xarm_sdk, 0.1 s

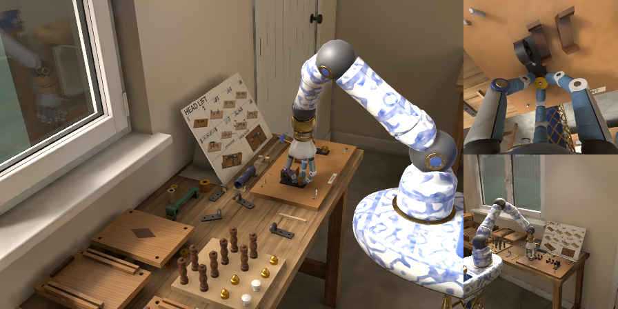R 456 -141 48, 0 1 -100, -79 -61 -1, 20, tips 0 -19 147, 16 8 146, -15 9 146. Base. Camera -14 1174 893, 43 -77 -47, -88 -46 -5
arm.set_servo_cartesian([455.8, -140.9, 47.8, -179.6, 0.1, -52.1])
arm.set_gripper_position(118)
arm.move_thumb(0.0, -18.5, 146.8)
arm.move_index(15.9, 7.6, 146.5)
arm.move_middle(-14.8, 9.0, 146.1)
base.move(0.0, 0.0, 0.0)

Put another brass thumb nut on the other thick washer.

arm.set_servo_cartesian([454.4, -140.8, 46.0, -180.0, 0.4, -81.6])
arm.set_gripper_position(26)
arm.move_thumb(0.0, -12.6, 144.3)
arm.move_index(9.2, 3.0, 143.4)
arm.move_middle(-10.4, 4.9, 143.6)
base.move(0.0, -0.1, 0.0)
